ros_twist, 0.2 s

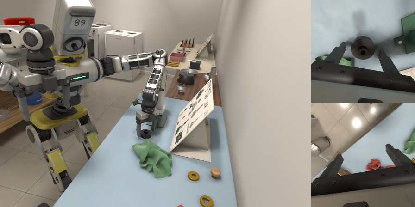R 375 -277 315, 0 0 -100, 0 100 0, 110. L 381 198 27, 0 0 -100, 23 97 0, 83. Base. Camera 955 -539 633, -53 73 -43, 78 62 9

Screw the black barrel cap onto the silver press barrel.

right_twist: {linear: {x: 0.000, y: 0.000, z: 0.000}, angular: {x: 0.00, y: 0.00, z: 0.00}}
right_gripper: {position: 0.110}
left_twist: {linear: {x: 0.000, y: -0.001, z: -0.043}, angular: {x: 0.00, y: 0.00, z: 0.00}}
left_gripper: {position: 0.083}
cmd_vel: {linear: {x: 0.000, y: 0.000}, angular: {z: 0.00}}
